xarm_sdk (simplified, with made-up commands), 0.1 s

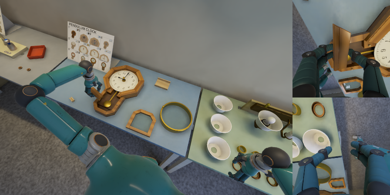R 353 -349 202, 0 0 -100, -100 -4 0, 47, tips 0 -33 145, 12 32 146, -12 32 146. L 374 556 119, 0 1 -100, 98 -20 0, 31, tips 0 24 145, 12 -25 147, -12 -25 146. Base. Camera 31 13 907, 52 23 -82, 50 -86 7
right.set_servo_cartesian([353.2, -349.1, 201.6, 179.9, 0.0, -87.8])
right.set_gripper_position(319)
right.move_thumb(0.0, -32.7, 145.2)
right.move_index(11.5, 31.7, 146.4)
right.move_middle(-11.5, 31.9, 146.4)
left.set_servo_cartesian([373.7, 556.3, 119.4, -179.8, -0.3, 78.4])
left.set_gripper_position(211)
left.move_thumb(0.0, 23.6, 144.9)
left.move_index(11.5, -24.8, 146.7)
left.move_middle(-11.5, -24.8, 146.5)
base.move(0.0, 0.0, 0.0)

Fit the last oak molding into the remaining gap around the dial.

right.set_servo_cartesian([353.1, -348.9, 201.7, 179.9, 0.0, -87.8])
right.move_thumb(0.0, -32.5, 145.2)
right.move_index(11.5, 31.5, 146.4)
right.move_middle(-11.5, 32.2, 146.4)
left.set_servo_cartesian([384.7, 548.7, 115.9, -179.8, -0.3, 80.1])
left.set_gripper_position(111)
left.move_thumb(0.0, -2.0, 134.2)
left.move_index(11.5, -1.9, 138.7)
left.move_middle(-11.5, -2.9, 138.5)
base.move(-0.1, 0.0, 0.0)
